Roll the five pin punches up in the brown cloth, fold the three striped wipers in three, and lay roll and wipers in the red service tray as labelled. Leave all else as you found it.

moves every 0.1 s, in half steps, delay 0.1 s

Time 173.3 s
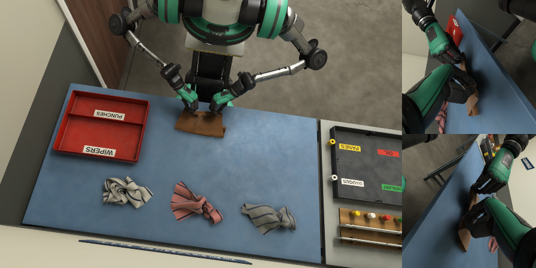C569 R506804396494590456598496479000t516547620i521559625m504557624r487554622l473557609e425758479 L542804395495590456600503494000t517455622i522441625m504442624r487447622l472445609e646753440

hold
hold
hold
R500506500 L500506500
R502514501 L498514499
R502520501 L498520499
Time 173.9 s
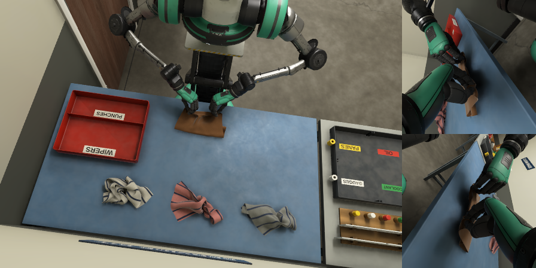C569 R506806397494590456598496479000t516547620i521559625m504557624r487554622l473557609e425758479 L542806395495590456600503494000t517455622i522441625m504442624r487447622l472445609e646753441

R501518503 L500520500
R501518503 L500520500
R501516503 L497516501
R502510501 L498510499
L500504500
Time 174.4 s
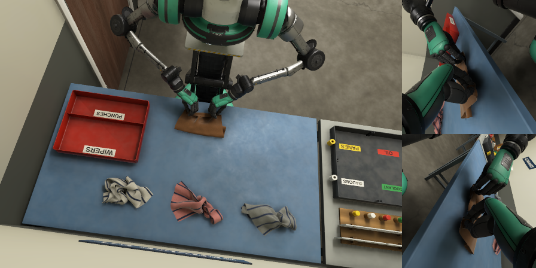C569 R507811397494590456598496478000t516547620i521559625m504557624r487554622l473557609e427759480 L541811395495590456600503494000t517455622i522441625m504443624r487447622l472445609e645755442

hold
hold
Rt502516493i499486495 L502498501499498502500
R497500501t502513495i499488496m500496499 Lt501486493i498513495m500504498r500499500l500498500
R492498504t501506497i500492497m500499499r500503500l499503501 L506498502t499504500i499501499m500497500r500492500l499491500
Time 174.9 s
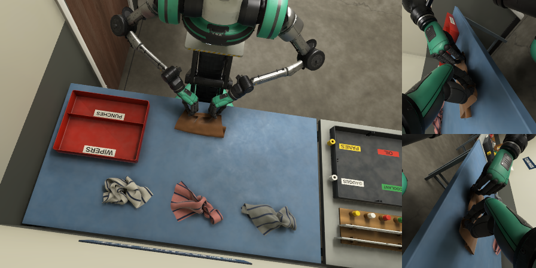C569 R507811397494590456598496479000t516547621i521559625m504557624r487554622l473557609e427759480 L541811395495590456600503495000t517455622i522441625m504443624r487447622l472445609e645755442

R490496505501500498500t500495501i500497499m500501500r500505500l499504501 L509498503502500501500t499510503i499499500m500497501r500493500l500494500
R489494507503500499500t499482503i500506500m500508501r500511500l499510500 L511496504504500499500t499518503i500492500m500492501r500489500l500491500
R488492509507500498500t499486503i500502500m500503501r500505500l500505500 L513494505506500500500t499513503i500495501m500497501r500497500l501497500
R488490511507500498500t499484503i500508501m500507501r500507500l501508500 L515490505506500500500t500510500i500493500m500494500r500493500l500493500
R488488511507500498500t500495501i500503500m500502500r500502500l501503500 L515486505507500498500t500501500i500499500m500499500r500498500l500498500
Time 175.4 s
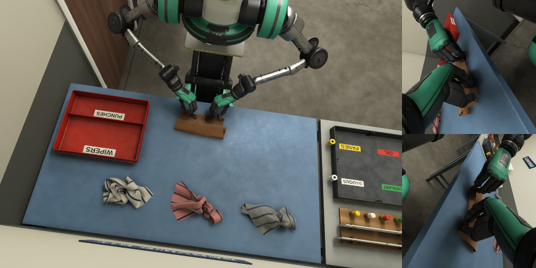C569 R504809399495591459598495478015t515532624i521562625m504563625r487563622l472565609e424756480 L544810396495591459600504495021t515471625i521435626m504436626r487436622l472435609e647752442

R488486509508500501500t500493500i500507500m500507500r500507500l500507500 L513484505507500498500t500505500i500495500m500494500r500493500l500493500
R488486504508500501500t500499500i500501500m500501500r500502500l500501500 L512486502509500499500t500501500i500498500m500498500r500498500l500498500
R489486500507500498500t500494500i500506500m500506500r500506500l500505500 L511486498509500499500t500507500i500493500m500493500r500494500l500493500
R489486500507500498500t500498500i500502500m500502500r500502500l500502500 L510486497509500499500t500501500i500499500m500499500r500499500l500499500
R489486500509500499500t500493500i500507500m500507500r500507500l500507500 L511486498507500498500t500506500i500494500m500494500r500494500l500494500
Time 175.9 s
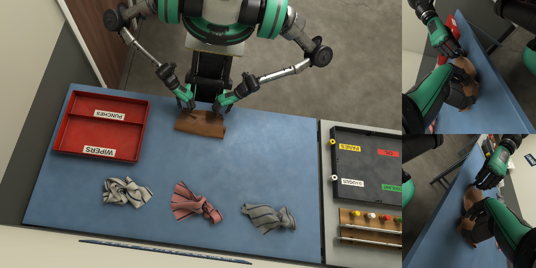C569 R501806400496593465598496478031t515524624i521570625m504570625r487570622l472572610e421752479 L547807396496594465600503495033t515477625i521429626m504429626r487429622l472427610e650747441

R487486500509500499500t500498500i500502500m500502500r500502500l500502500 L511484498506500500500t500502500i500499500m500499500r500498500l500498500
R489484500507500498500t500494500i500506500m500506500r500506500l500506500 L510484497506500500500t500507500i500493500m500493500r500493500l500493500
R489484500507500498500t500498500i500502500m500501500r500501500l500502500 L510484497509500499500t500502500i500499500m500499500r500499500l500499500
R489486500509500499500t500493500i500506500m500506500r500506500l500507500 L509484499509500499500t500506500i500494500m500494500r500494500l500494499
R489484500509500499500t500498500i500501500m500501500r500502500l500501499 L509484499507500498500t500501500i500499500m500499500r500499500l500499499
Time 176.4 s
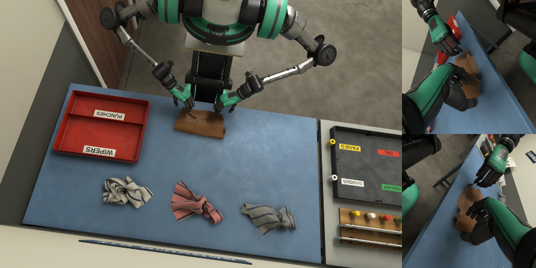C569 R498803401497596471598496478043t515518624i521576625m504576625r487576622l472578610e418748477 L550803396496596472600503495044t515482625i521424626m504424626r487423622l472421610e652743439

R489484500506500500500t500494500i500505500m500506500r500506500l500505499 L510484497507500498500t500505500i500495500m500495500r500495500l500495500
R489484500506500500500t500498500i500502500m500502500r500502500l500501500 L510484497509500499500t500502500i500499500m500499500r500499500l500499500
R492484499507500498500t500496500i500505500m500504500r500504500l500505500 L509484499509500499500t500505500i500496500m500496500r500496500l501497500
R492484499509500499500t501498500i500502500r500501500l500502500 L509482499507500498500t501502500i500498500m500498500r500498500
R491484501509500499500t501497500i500503500m500503500r500503500l500503500 L507482498506500500500t501503500i500496500m500497500r500497500l500497500
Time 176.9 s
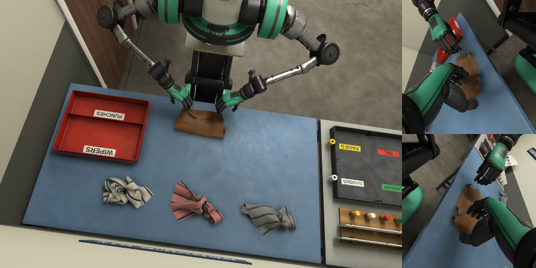C569 R495798401498598479597497478055t515512624i521582626m504582625r487582622l472585609e416745475 L553798396497598479600502495055t515488625i521418626m504418626r487418622l473416609e653740437

R492484499507500498500t500498500 L507484498506500500500l500498500
R494488500504500499500t500498500i500502500m500502500 L505488498504500499500t500502500m500498500r501498500l500498500
R496492499 L503492499504500499500
Lr500499500
R500498500 L500498500
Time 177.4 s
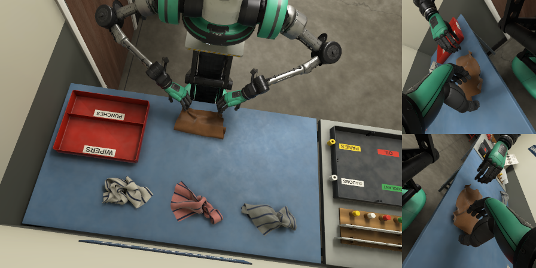C569 R494796401498598482597498478060t515510625i521584626m504584625r487584622l472587609e415743474 L554796396497598483600502495060t515490625i521416626m504416626r488415622l472413609e654738436

hold
hold
R503500499503504499500t500499500i500501500r500501500l501501500 L505500498500498500500
R506500494504508499500t500497500i500503500m500503500r500503500l501503500 L508498494503496499500
R510500489507516498500 L516496491506494500500
R512498483508524496500t500497500r501503500l500502500 L522494486509492499500
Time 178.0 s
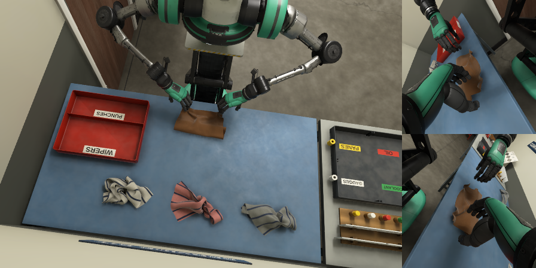C569 R495796400498599485597498474063t515508625i521586626m504586625r487586622l473589609e416745474 L555795395498599484600502497060t515490625i521416626m504416626r487415622l472413609e654737436

R515498480508528494500t500497500i500502500m500503500r501503500l500502499 L525494483509490499500
R518498479510530497500t500497500i500503500r500503500 L524494485509490499500
R518500479510530497500t500496500i500504500m500504500r500504500l500504499 L524494485511488500500
R518498479510530497500 L524494485511488500500
R520500479510530495500t500496500i500504500m500504500r500503500l499506498 L522494485511488500500
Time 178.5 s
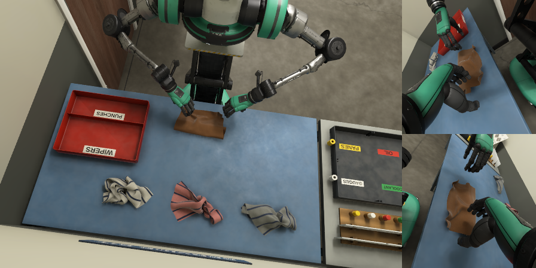C569 R499796396498600494587498450072t515503625i521590626m504591625r488591622l473591609e421753471 L561794391500600493600501507060t515491625i521416626m504416626r487415622l472413609e656733437

R520498479510530497500r500503500 L522494486509490499500
R520500479507530498500t500497500i500503500m500503500r500503500l500503499 L522496486507490498500
R520500479503530497500t500497500i500503500m500503500r500503500l500503499e535536491 L521496488504492499500
R522500480501532498500l500502499 L518496490504492501500
R522500480500532500500t500498500i500502500m500502500r500502500l500502499 L516496491502492501500
